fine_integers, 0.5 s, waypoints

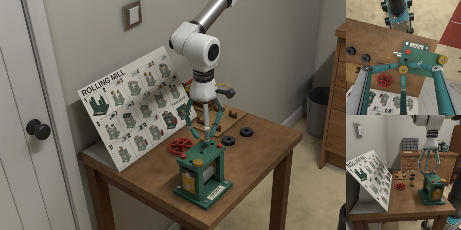R 488 -17 161, 0 0 -100, 64 77 0, 35, tips 0 -24 199, 21 12 200, -21 12 200. Base. Camera 198 1083 972, 28 -79 -54, -95 -30 -6
48772,-1693,16056,-10658,-29535,-22,3535,0,-2378,19910,2082,1201,19951,-2116,1218,19987,0,0,0

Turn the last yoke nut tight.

48772,-1661,16150,-10493,-29570,-36,2425,0,-1758,19973,1682,901,19951,-1590,901,19986,-9,9,1
